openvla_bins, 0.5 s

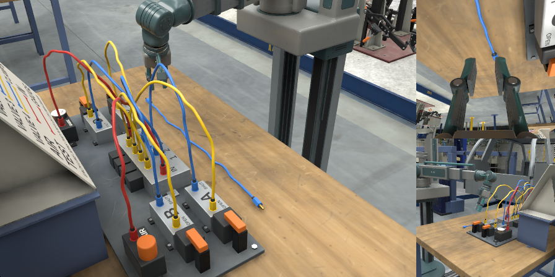R -146 -162 1181, -7 59 81, -96 17 -20, 25. Camera 633, -3 -83 -55

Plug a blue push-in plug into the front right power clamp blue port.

111 128 174 136 88 108 65
